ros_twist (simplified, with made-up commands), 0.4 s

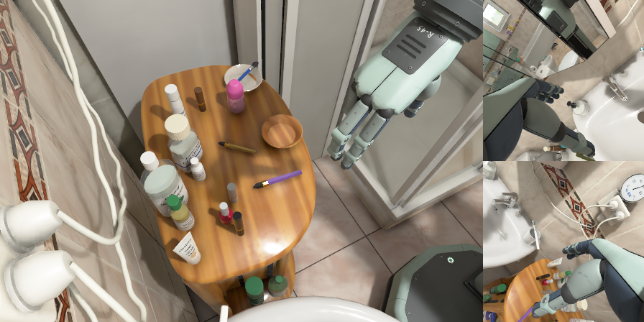R 393 -410 333, 0 0 -100, 100 0 0, 81, tips 13 -11 103, 20 89 104, 5 90 105, -8 33 57. L 562 -21 334, 0 0 -100, -100 0 0, 81, tips 13 10 103, 18 -89 104, 3 -89 105, -11 -90 102. Camera 615 -310 640, -24 -44 -86, -82 57 -6

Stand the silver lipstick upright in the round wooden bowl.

right_twist: {linear: {x: 0.013, y: -0.020, z: -0.029}, angular: {x: 0.00, y: 0.00, z: -0.08}}
right_gripper: {position: 0.072}
right_thumb: {thumb_x: 0.000, thumb_y: 0.021, thumb_z: 0.002}
right_index: {index_x: 0.000, index_y: -0.029, index_z: 0.002}
right_middle: {middle_x: 0.001, middle_y: -0.022, middle_z: 0.000}
right_ring: {ring_x: 0.000, ring_y: 0.000, ring_z: -0.003}
left_twist: {linear: {x: -0.001, y: 0.000, z: 0.001}, angular: {x: 0.00, y: 0.00, z: 0.00}}
left_gripper: {position: 0.081}
left_thumb: {thumb_x: 0.000, thumb_y: 0.000, thumb_z: 0.000}
left_index: {index_x: 0.000, index_y: 0.000, index_z: 0.000}
left_middle: {middle_x: 0.000, middle_y: 0.000, middle_z: 0.000}
left_ring: {ring_x: 0.000, ring_y: 0.000, ring_z: 0.000}
